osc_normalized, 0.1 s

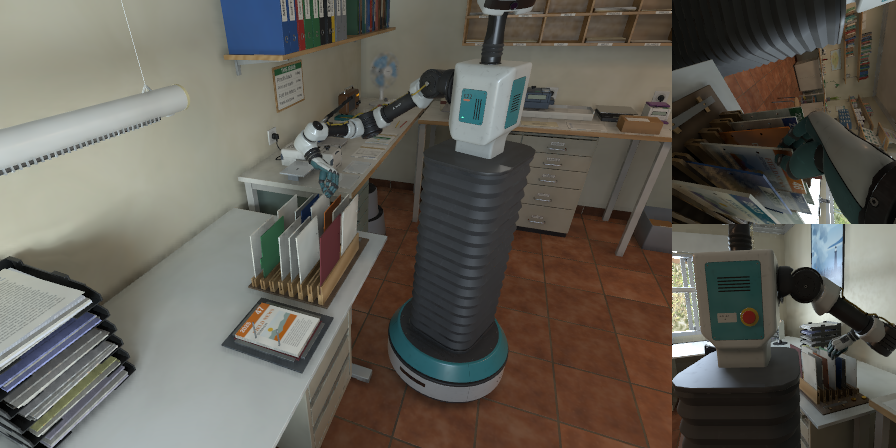R 415 -359 246, 48 31 -82, -49 87 5, 0, tips 15 41 123, 19 54 125, 3 53 125, -13 53 122, -28 50 110. Base. Camera 1251 589 864, -58 -63 -51, -72 69 -4

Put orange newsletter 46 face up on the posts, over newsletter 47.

[0.000, 0.003, 0.130, -0.025, -0.016, 0.024, 1.00, 0.000, 0.000, 0.000, 0.000, 0.000, 0.000, 0.000, 0.000, 0.000, 0.000, 0.000, 0.000, 0.000, 0.000, 0.000, 0.000, 0.000, 0.000]
